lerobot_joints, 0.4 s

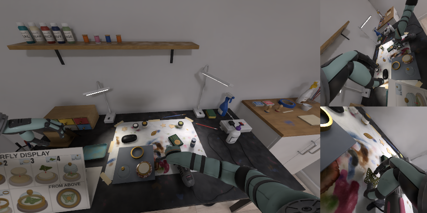R joints 27 35 -51 94 28 -84 102, 465 -199 23, 1 0 -100, 95 -32 0, 17, tips 13 19 91, 14 59 91, 5 38 52. L joints 69 91 -61 113 141 -55 -24, 439 240 384, 7 -16 -98, -42 89 -17, 30, tips 13 -18 105, 18 -61 105, 4 -60 105. Torso joints 317. Base. Camera 108 -25 711, 76 -24 -61, -29 -96 2
{"right_j1.pos": 26.8, "right_j2.pos": 35.4, "right_j3.pos": -50.6, "right_j4.pos": 94.3, "right_j5.pos": 28.4, "right_j6.pos": -84.3, "right_j7.pos": 102.0, "right_grip.pos": 21, "right_thumb_x.pos": 13.3, "right_thumb_y.pos": 19.0, "right_thumb_z.pos": 90.7, "right_index_x.pos": 14.1, "right_index_y.pos": 59.0, "right_index_z.pos": 90.8, "right_middle_x.pos": 5.1, "right_middle_y.pos": 37.8, "right_middle_z.pos": 52.4, "left_j1.pos": 69.0, "left_j2.pos": 91.4, "left_j3.pos": -60.8, "left_j4.pos": 112.8, "left_j5.pos": 141.2, "left_j6.pos": -54.6, "left_j7.pos": -23.5, "left_grip.pos": 37, "left_thumb_x.pos": 12.8, "left_thumb_y.pos": -17.9, "left_thumb_z.pos": 104.7, "left_index_x.pos": 18.1, "left_index_y.pos": -60.7, "left_index_z.pos": 105.4, "left_middle_x.pos": 3.5, "left_middle_y.pos": -60.5, "left_middle_z.pos": 105.5, "t1.pos": 316.9, "forward.pos": 0.0, "left.pos": 0.0, "turn_left.pos": 0.0}

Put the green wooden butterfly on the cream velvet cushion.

{"right_j1.pos": 28.2, "right_j2.pos": 36.7, "right_j3.pos": -45.8, "right_j4.pos": 105.4, "right_j5.pos": 38.0, "right_j6.pos": -99.2, "right_j7.pos": 104.2, "right_grip.pos": 2, "right_thumb_x.pos": 14.3, "right_thumb_y.pos": 29.3, "right_thumb_z.pos": 86.5, "right_index_x.pos": 16.0, "right_index_y.pos": 48.3, "right_index_z.pos": 86.2, "right_middle_x.pos": 5.1, "right_middle_y.pos": 37.9, "right_middle_z.pos": 52.3, "left_j1.pos": 69.0, "left_j2.pos": 91.4, "left_j3.pos": -60.8, "left_j4.pos": 112.8, "left_j5.pos": 141.3, "left_j6.pos": -54.7, "left_j7.pos": -23.6, "left_grip.pos": 37, "left_thumb_x.pos": 13.2, "left_thumb_y.pos": -18.4, "left_thumb_z.pos": 104.4, "left_index_x.pos": 17.6, "left_index_y.pos": -61.1, "left_index_z.pos": 105.3, "left_middle_x.pos": 3.6, "left_middle_y.pos": -60.4, "left_middle_z.pos": 105.5, "t1.pos": 316.4, "forward.pos": 0.0, "left.pos": -0.1, "turn_left.pos": 0.0}
